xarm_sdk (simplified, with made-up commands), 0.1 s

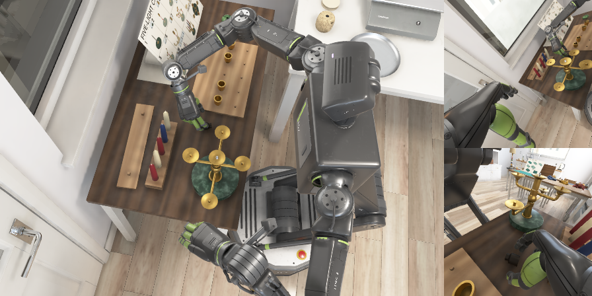R 392 -209 55, -41 -6 -91, -15 99 0, 50, tips 15 14 124, 23 79 125, 7 80 125, -10 40 66, -21 39 59. L 361 324 399, 0 0 -100, -77 64 0, 96, tips 15 12 123, 21 -106 124, 4 -106 125, -13 -107 122, -28 -104 102. Base. Camera 382 533 1448, -4 -41 -91, -100 -1 5
right.set_servo_cartesian([392.3, -209.1, 55.5, 180.0, -24.8, -171.6])
right.set_gripper_position(445)
right.move_thumb(15.4, 14.4, 124.2)
right.move_index(23.3, 79.3, 125.0)
right.move_middle(6.8, 79.9, 125.0)
right.move_ring(-9.8, 40.1, 65.8)
right.move_little(-21.1, 39.5, 59.1)
left.set_servo_cartesian([361.1, 323.9, 399.5, -179.9, 0.0, -130.1])
left.set_gripper_position(850)
left.move_thumb(15.1, 12.0, 123.1)
left.move_index(21.1, -105.7, 124.2)
left.move_middle(4.0, -106.2, 125.3)
left.move_ring(-12.5, -106.9, 121.5)
left.move_little(-28.1, -104.4, 102.2)
base.move(0.0, 0.0, 0.0)

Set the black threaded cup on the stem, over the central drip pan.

right.set_servo_cartesian([391.3, -206.2, 53.5, 180.0, -24.8, -171.7])
right.set_gripper_position(444)
right.move_thumb(15.5, 14.5, 124.2)
right.move_middle(6.7, 80.4, 124.9)
right.move_ring(-9.8, 40.0, 65.8)
right.move_little(-20.8, 39.5, 59.2)
left.set_servo_cartesian([361.0, 323.9, 399.5, -179.9, 0.0, -130.1])
